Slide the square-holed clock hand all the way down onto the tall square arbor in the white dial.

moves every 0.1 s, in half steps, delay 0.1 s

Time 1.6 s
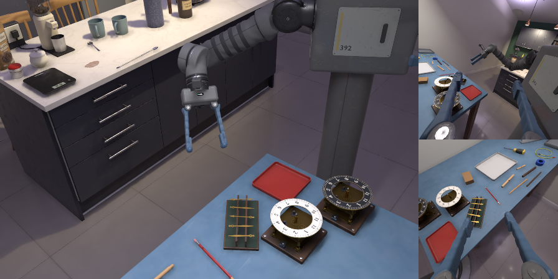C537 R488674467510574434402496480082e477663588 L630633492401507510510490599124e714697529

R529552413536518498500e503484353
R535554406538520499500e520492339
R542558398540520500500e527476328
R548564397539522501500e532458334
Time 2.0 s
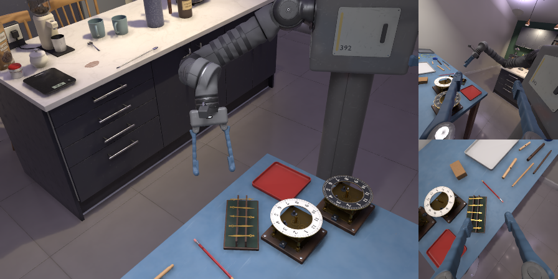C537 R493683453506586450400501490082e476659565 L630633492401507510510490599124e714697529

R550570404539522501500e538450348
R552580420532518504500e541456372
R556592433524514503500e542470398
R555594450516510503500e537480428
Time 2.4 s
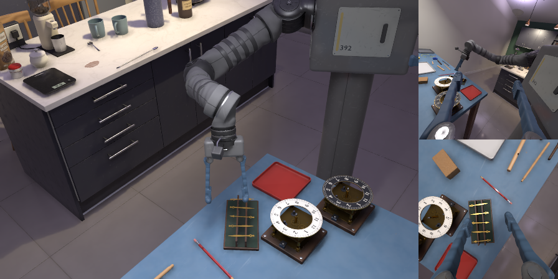C537 R503697436500596470400501502082e483651535 L630634492401507510510490599124e714697529

R549586463e530492450
R536562478e521500471
R521536487500502500500
hold
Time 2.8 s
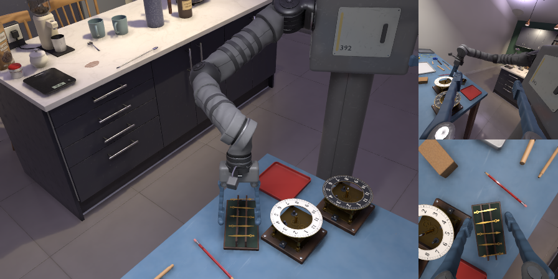C537 R509708432498597474400500505082e487650529 L630633492401507510510490599124e714697529

hold
R500502500
hold
R499502502
R501510504500498500500
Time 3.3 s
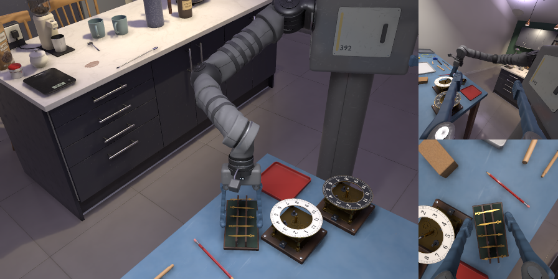C537 R509709431498597474400500505082e487650528 L630633492401507510510490599124e714697529

R502520507
R502526507
R503528505
R501522502
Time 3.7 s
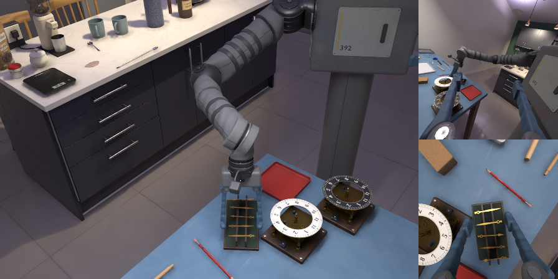C537 R510711432499597474400500505082e487651529 L630633492401507510510490599124e714697529

R500516500
hold
hold
hold
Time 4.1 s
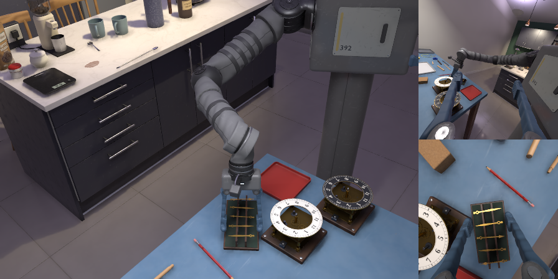C537 R510714432499597474400500504082e488653530 L630633492401507510510490599124e714697529

R500500500500500500486
hold
hold
hold
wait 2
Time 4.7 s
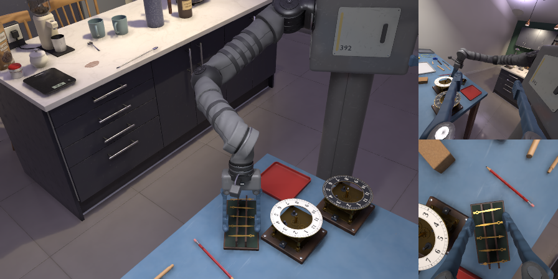C537 R510714432499597474400500504070e488653530 L630633492401507510510490599124e714697529

hold
R500500500500500500497
hold
hold
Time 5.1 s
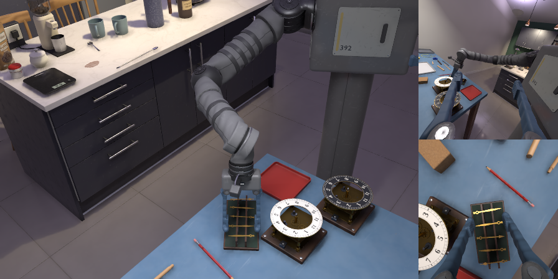C537 R510714432499597474400500504069e488653530 L630633492401507510510490599124e714697529

R500490500
R502476501
R506452500501508498500
R513430498499518498500e491462487
R525410495499530498500e494448479
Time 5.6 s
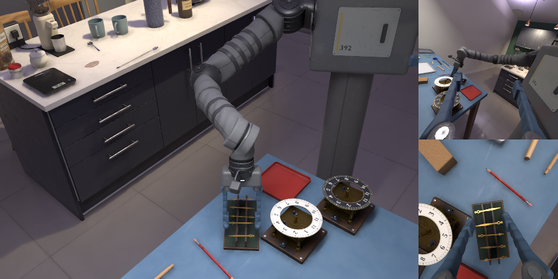C537 R510710432499597474400500506069e487651529 L630633492401507510510490599124e714697529

R536404492499536496500e500446471
R557420490499542496500e512448460
R576444485499544496500e523452451
R595470483499546496500e532452443
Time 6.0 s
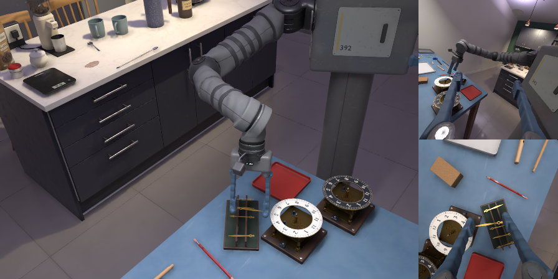C537 R516696431495596474404503526069e487643526 L630633492401507510510490599124e714697529

R604486479499546496500e544458438
R611494479499546496500e553462435
R613500480499544496500e560466434
R603504483499540496500e560470439
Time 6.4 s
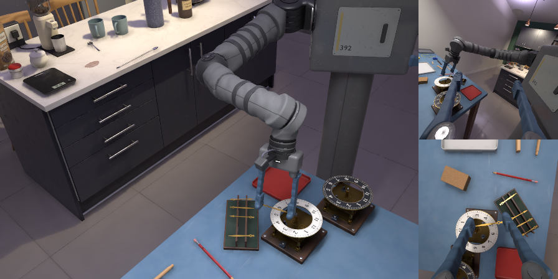C537 R535693427490596475415505552069e496635513 L630633492401507510510490599124e714697529

R588510485499536496500e555476450
R564518488499526498500e543484463
R544526492499516498500e530496476
R524524497
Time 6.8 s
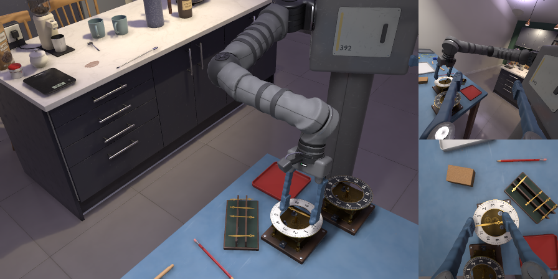C537 R547695425488596476424507565069e502632507 L630633492401507510510490599124e714697529

hold
hold
hold
hold
R502502501
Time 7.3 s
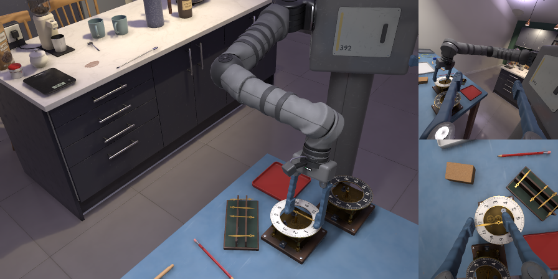C537 R549697425488596476426507567069e504633506 L630633492401507510510490599124e714697529

R502504501500498500500
R502506501
R501508502
R499508502
R500508500
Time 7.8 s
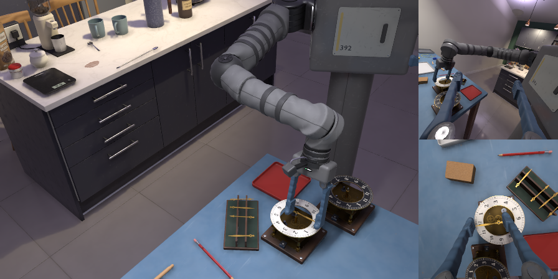C537 R549698425488596476425507566069e504633506 L630633492401507510510490599124e714697529

R500510500
R500512500
R500512500
R500512500
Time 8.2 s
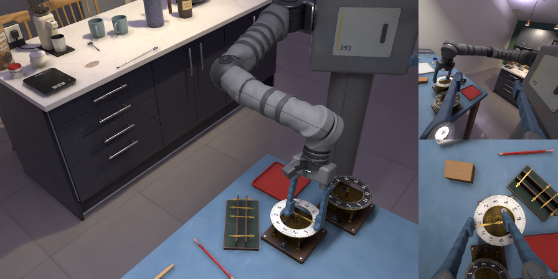C537 R549699425488596476425507566069e504634506 L630633492401507510510490599124e714697529

R500510500
R500508500
hold
hold
